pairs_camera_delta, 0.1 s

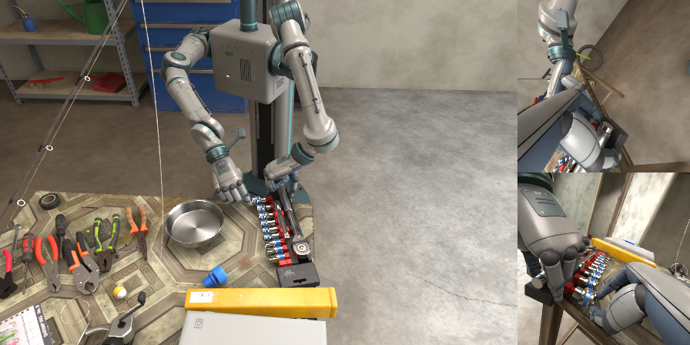R -33 79 1005, 43 79 44, 14 42 -89, 1, tips 21 33 122, 21 61 123, 6 36 87, -9 32 78, -18 32 70. L 54 57 1025, 0 87 50, 99 7 -13, 24, tips 16 -13 123, 16 -72 123, 7 -33 70, -8 -29 64, -17 -31 56. Camera 1427, -2 -76 -64

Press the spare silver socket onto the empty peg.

R: position x=+4 y=+1 z=+0 rotation rx=-0.1 ry=-1.2 rz=-1.0 grip=+1 thumb thumb_x=+1 thumb_y=+0 thumb_z=+0 index index_x=+0 index_y=-1 index_z=+0 middle middle_x=+0 middle_y=+0 middle_z=+0 ring ring_x=+0 ring_y=+0 ring_z=+0 little little_x=+0 little_y=+0 little_z=+0 | L: position x=-1 y=+1 z=-1 rotation rx=+0.0 ry=-0.1 rz=+0.5 grip=-15 thumb thumb_x=+0 thumb_y=-39 thumb_z=-14 index index_x=+5 index_y=+40 index_z=-15 middle middle_x=+0 middle_y=+0 middle_z=+0 ring ring_x=+0 ring_y=+0 ring_z=-1 little little_x=+1 little_y=+0 little_z=+1
